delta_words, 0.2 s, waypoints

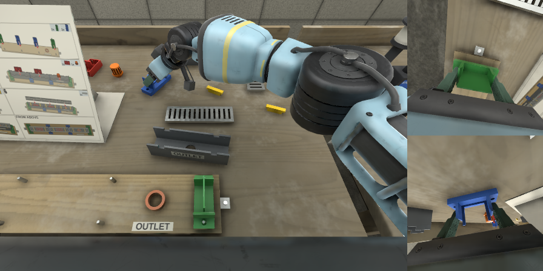R -154 377 484, -57 74 36, -53 0 -85, 70. L -601 351 100, 0 100 -1, 0 1 100, 69. Base. Head 0 56. Camera 415, 0 83 56, 100 0 0

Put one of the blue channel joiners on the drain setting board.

R right 0 tipaway 0 close 9 L left 1 down 10 tipaway 0 close 8 B499500500 E499500
